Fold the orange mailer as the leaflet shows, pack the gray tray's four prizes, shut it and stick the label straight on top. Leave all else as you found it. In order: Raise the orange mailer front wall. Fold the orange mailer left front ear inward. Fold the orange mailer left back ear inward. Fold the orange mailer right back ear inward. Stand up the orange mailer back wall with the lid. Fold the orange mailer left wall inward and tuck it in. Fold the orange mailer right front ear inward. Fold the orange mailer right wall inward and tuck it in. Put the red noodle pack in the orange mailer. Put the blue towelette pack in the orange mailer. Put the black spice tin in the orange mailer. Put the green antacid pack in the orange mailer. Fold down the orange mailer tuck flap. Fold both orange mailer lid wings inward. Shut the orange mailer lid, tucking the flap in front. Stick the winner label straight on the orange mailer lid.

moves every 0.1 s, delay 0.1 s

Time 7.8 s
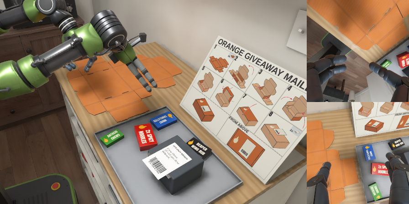C538 R488613432547587515542493409126t500425646i512574647m488574647e394582369 L431619449502599483593492465047t500533630i512468630m488468630e327582464

B489542535
B492528524
B496512511
hold
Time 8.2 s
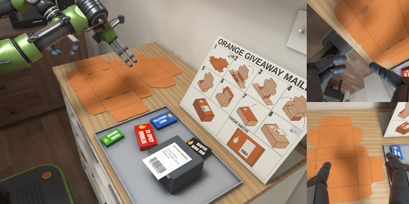C538 R470612465547586519551491414126t500425646i512574647m488574647e385582389 L411619475505598482596491475047t500533630i512468630m488468630e309582476

hold
L501500500
hold
hold
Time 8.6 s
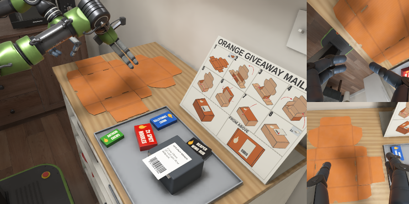C538 R472613462546587520551493414126t500425646i512574647m488574647e385582389 L413619472504598483597492475047t500533630i512468630m488468630e309582476

hold
hold
hold
hold
